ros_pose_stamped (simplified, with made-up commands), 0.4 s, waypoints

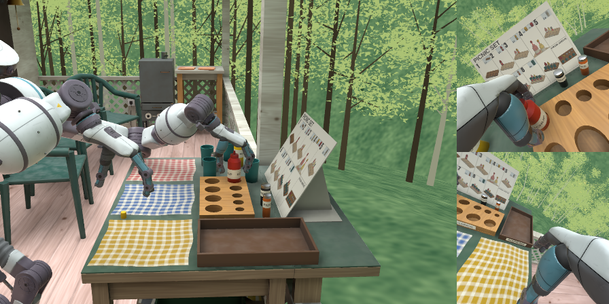R 683 -119 198, 0 0 -100, 100 0 0, 119, tips 21 -14 152, 30 130 154, 6 130 155. L 862 368 91, 4 3 -100, -95 -32 -5, 66, tips 21 -14 153, 30 -101 155, 5 -101 155. Base. Camera 1215 -1056 633, -24 92 -31, 97 26 1
right_pose: {position: {x: 0.6833, y: -0.1192, z: 0.1977}, orientation: {x: -0.707, y: -0.707, z: 0.000, w: 0.000}}
right_gripper: {position: 0.1190}
right_thumb: {thumb_x: 0.0213, thumb_y: -0.0135, thumb_z: 0.1519}
right_index: {index_x: 0.0300, index_y: 0.1295, index_z: 0.1536}
right_middle: {middle_x: 0.0057, middle_y: 0.1302, middle_z: 0.1545}
left_pose: {position: {x: 0.8620, y: 0.3678, z: 0.0910}, orientation: {x: -0.812, y: 0.584, z: -0.008, w: 0.023}}
left_gripper: {position: 0.0661}
left_thumb: {thumb_x: 0.0211, thumb_y: -0.0145, thumb_z: 0.1532}
left_index: {index_x: 0.0301, index_y: -0.1013, index_z: 0.1549}
left_middle: {middle_x: 0.0053, middle_y: -0.1006, middle_z: 0.1548}
base: {forward: 0.0000, left: 0.0000, turn_left: 0.000}

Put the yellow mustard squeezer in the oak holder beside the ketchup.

left_pose: {position: {x: 0.8620, y: 0.3678, z: 0.1110}, orientation: {x: -0.812, y: 0.584, z: -0.008, w: 0.023}}
left_thumb: {thumb_x: 0.0212, thumb_y: -0.0147, thumb_z: 0.1533}
left_index: {index_x: 0.0300, index_y: -0.1015, index_z: 0.1551}
left_middle: {middle_x: 0.0054, middle_y: -0.1009, middle_z: 0.1549}
